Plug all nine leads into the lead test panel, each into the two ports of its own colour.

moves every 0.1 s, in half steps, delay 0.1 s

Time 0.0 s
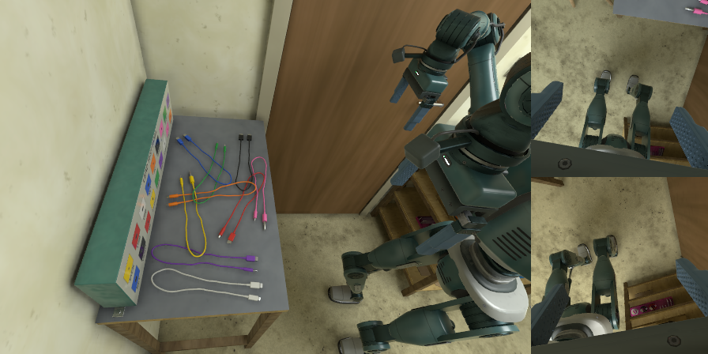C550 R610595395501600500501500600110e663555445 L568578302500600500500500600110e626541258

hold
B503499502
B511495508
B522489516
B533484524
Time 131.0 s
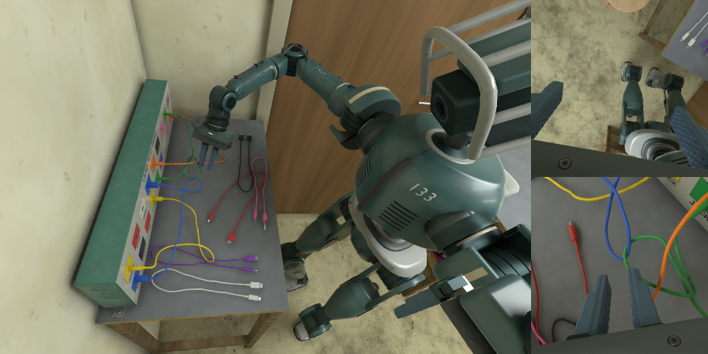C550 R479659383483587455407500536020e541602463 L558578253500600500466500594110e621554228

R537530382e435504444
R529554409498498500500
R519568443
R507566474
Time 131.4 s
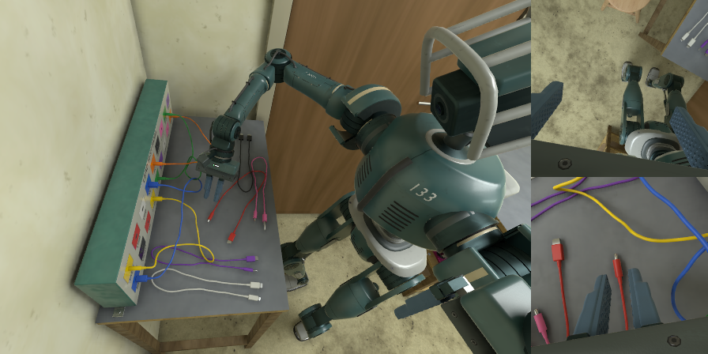C550 R486667360486588454404500529020e528603452 L558578253500600500466500594110e621554228

R500546494
R500522502
hold
hold
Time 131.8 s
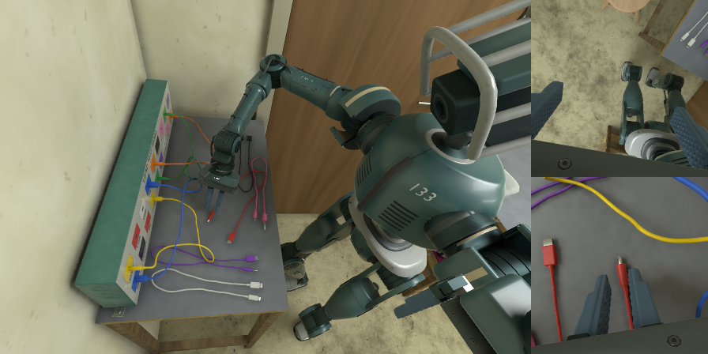C550 R486675359486587454404500529020e525606448 L558578253500600500466500594110e621554228

R500500500
R498506498
R498518492500502500500
R496528492
R498532494500502498500
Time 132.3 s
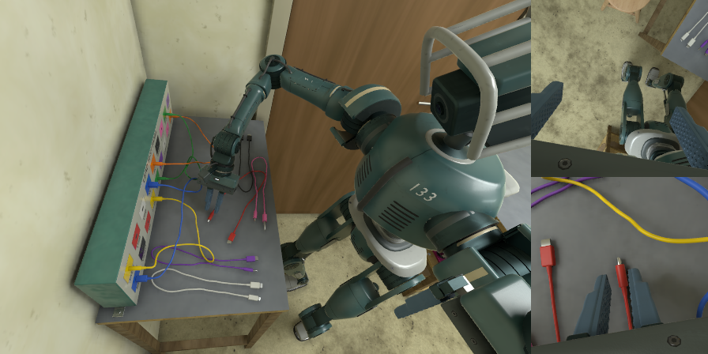C550 R486677358485587454404500530020e524607448 L558578253500600500466500594110e621554228

R498528498
R500524500
R500514500
hold
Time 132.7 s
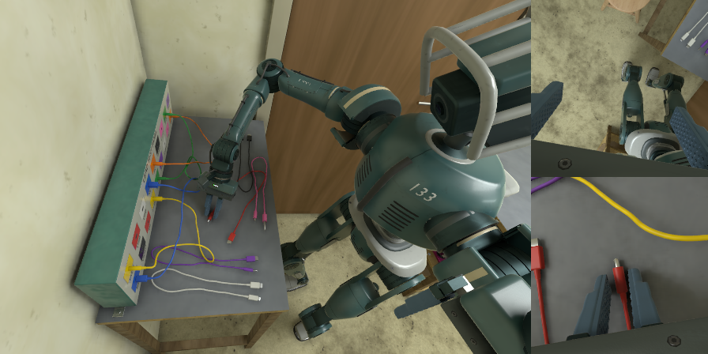C550 R485683357486588454405501530020e523609446 L558578253500600500466500594110e621554228

hold
R500502500500500500480
hold
hold
hold
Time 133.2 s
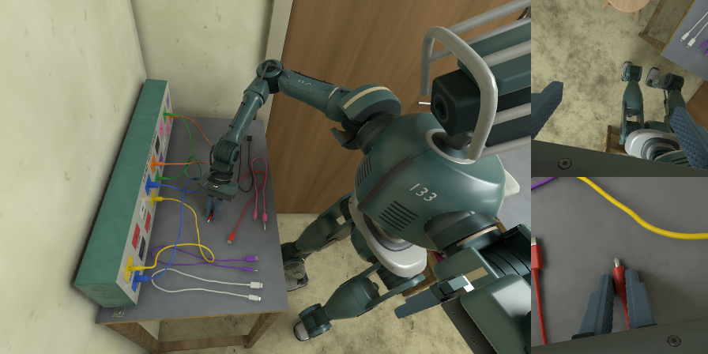C550 R485684357486588454405500530011e523610446 L558578253500600500466500594110e621554228

hold
hold
R500478500500504500500
R498452500500508502500
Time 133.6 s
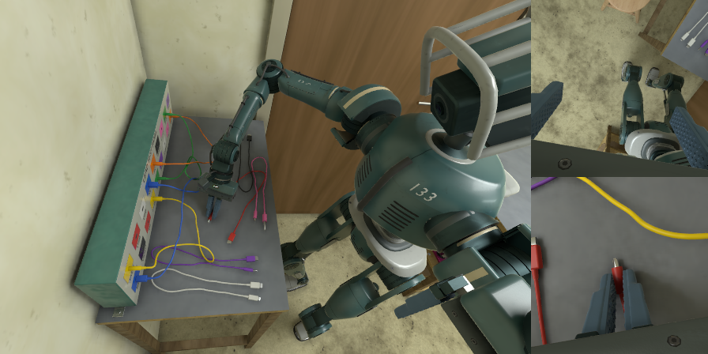C550 R485683357486588454405501531010e523610446 L558578253500600500466500594110e621554228

R492418498500524502500e505468510
R484402495500544500500e500466502
R463404482500562500500e483470481
R442426471500572500500e463474454
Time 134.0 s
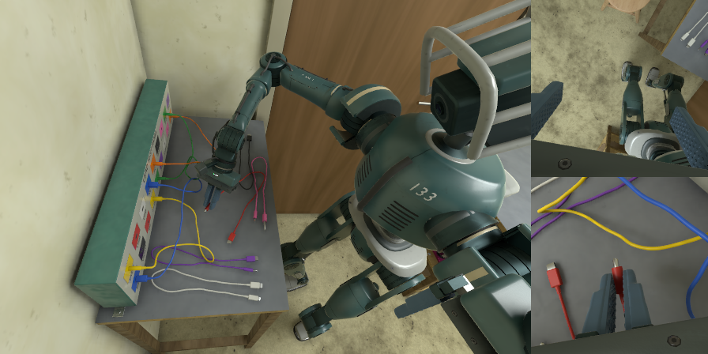C550 R483666357475587458414500551010e524604448 L558578253500600500466500594110e621554228

R424450460498578500500e448482427
R414472457498580500500e445486409
R410492455500578500500
R408508457500572500500
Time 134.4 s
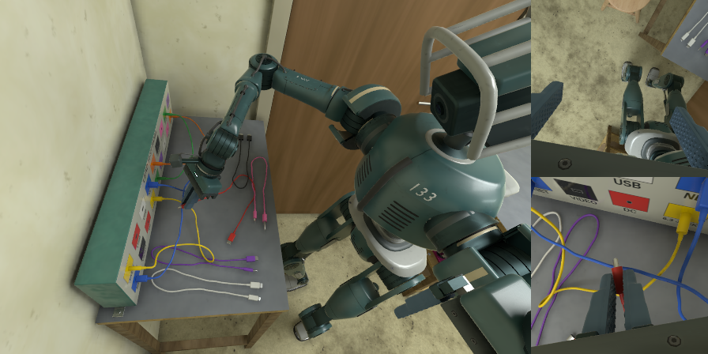C550 R467657349458588477453501588010e515600434 L558578253500600500466500594110e621554228

R426538468498560500500
R447562483498542500500
R468566496500524500500
R480554499
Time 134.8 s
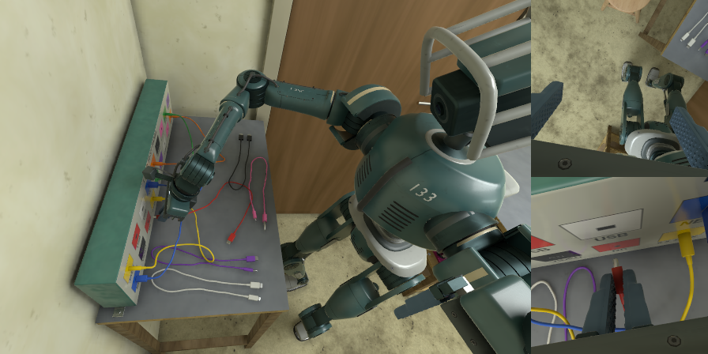C550 R453665343453588494490501599010e508604415 L558578253500600500466500594110e621554228

R492532500
hold
hold
hold
R496502500
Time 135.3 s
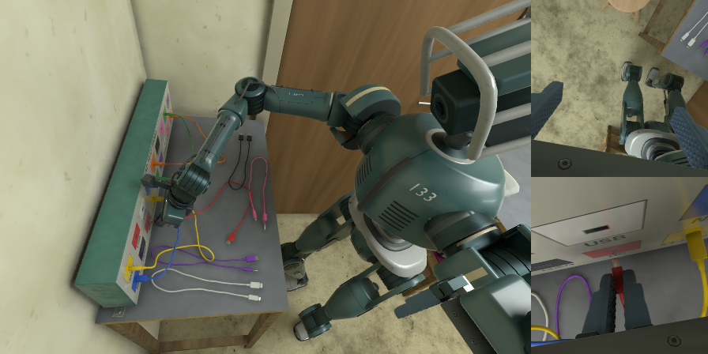C550 R451671343453588495491501600010e507608412 L558578253500600500466500594110e621554228

R492502500500502500500
R488502499e498496492
R486502499e498496492
R482500499e498496492
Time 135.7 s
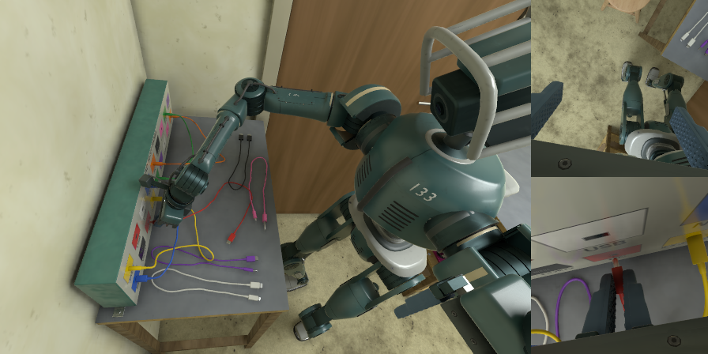C550 R450671343453588496492501600010e507608411 L558578253500600500466500594110e621554228

R480500499
R474500499
R470500496
R472502498
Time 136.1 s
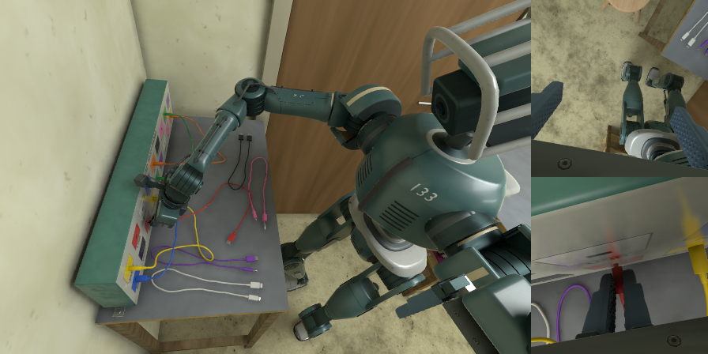C550 R448671343454589496492501600010e507607409 L558578253500600500466500594110e621554228

R480500499
R486500499
R494500500
R498500500
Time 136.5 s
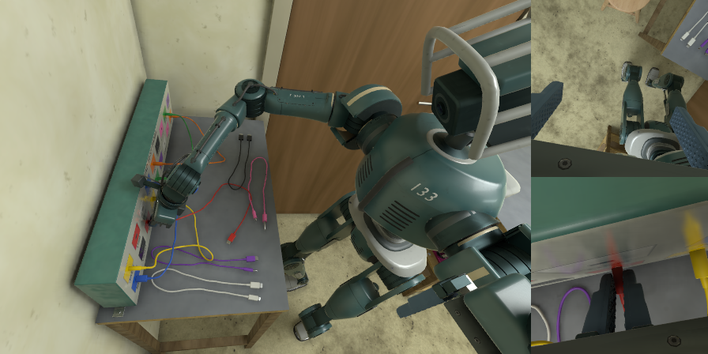C550 R447671343454589496492501600010e507607409 L558578254500600500466500594110e621554228

R502500500
hold
hold
hold
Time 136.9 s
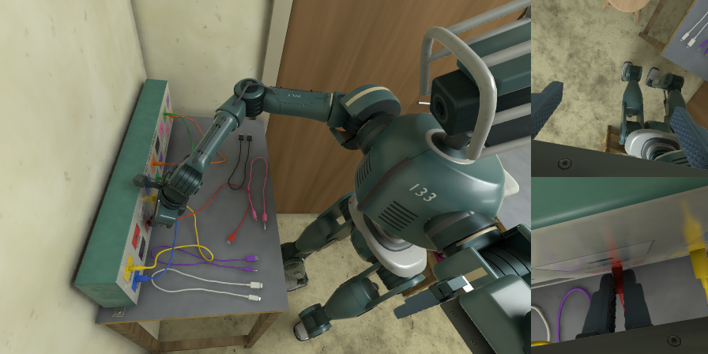C550 R447671343453588495492501600010e507608410 L558578253500600500466500594110e621554228

R502500500500500500510
hold
hold
hold
R508488500
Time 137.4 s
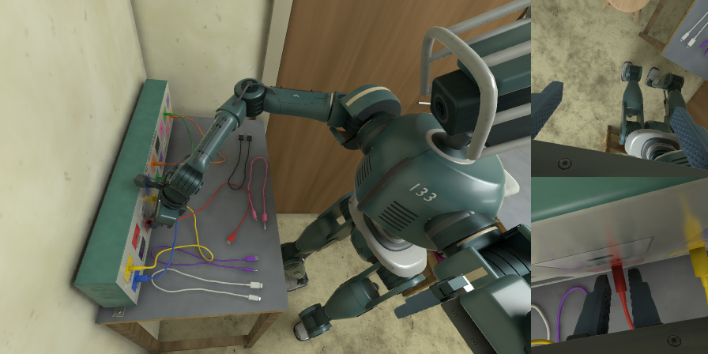C550 R447671343453588495492501600020e507608410 L558578253500600500466500594110e621554228

R524464501
R542442504500502500510
R556428509500504500500e504460532
R567432526500512500500e510462543
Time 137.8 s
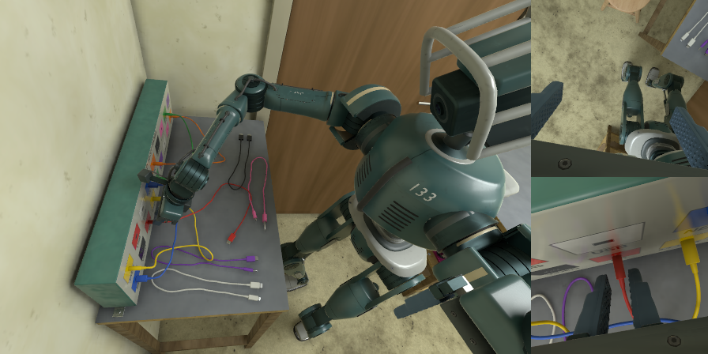C550 R452665343453588496493501600023e507605413 L558578253500600500466500594110e621554228

R573442552500522500500e515464553
R569464584500534500500
R556492607500544500500
R547512619500552500500
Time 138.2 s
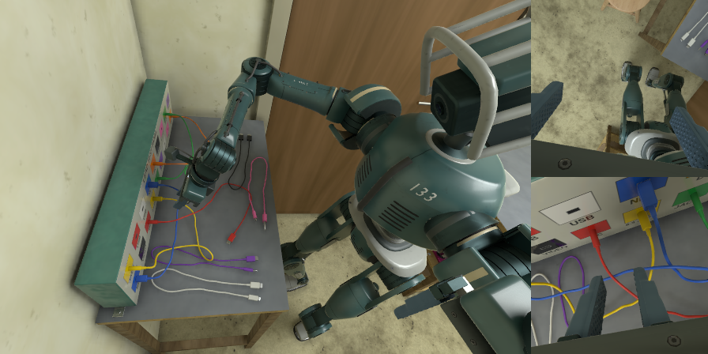C550 R467653353452588502507501600030e510598424 L558578253500600501466500594110e621554228

R543522625500558500500
R545522625500562500500
R545522625500566500500e541508562
R545522625500568498500e545502561
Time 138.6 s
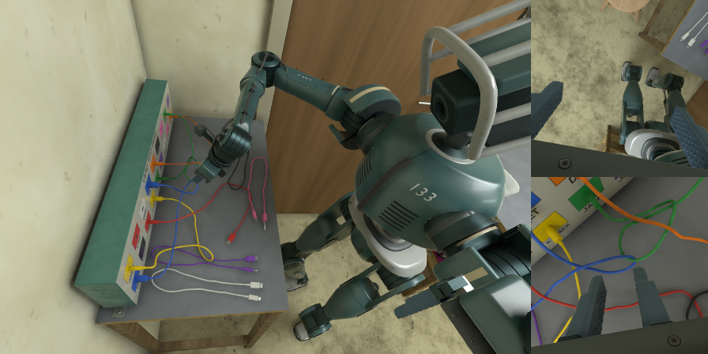C550 R476656378457588520545502590030e518600439 L558578253500600500466500594110e621554228

R545522625500570498500
R547520625502568500500
R547520623502566500500
R547520621500560500500
